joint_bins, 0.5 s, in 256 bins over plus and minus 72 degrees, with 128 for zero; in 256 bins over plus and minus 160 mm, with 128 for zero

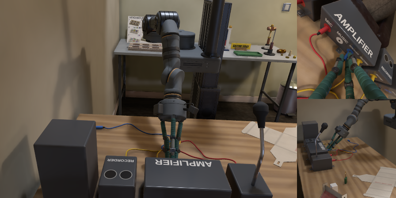R joints -7 -93 73 74 41 -12 63, 139 651 59, 0 67 -74, 0 74 67, 16. Torso joints 781. Base. Camera 234 1310 588, -1 -91 -43, -100 -1 5

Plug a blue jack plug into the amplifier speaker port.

122 134 128 127 130 129 125 1 128 128 128 128
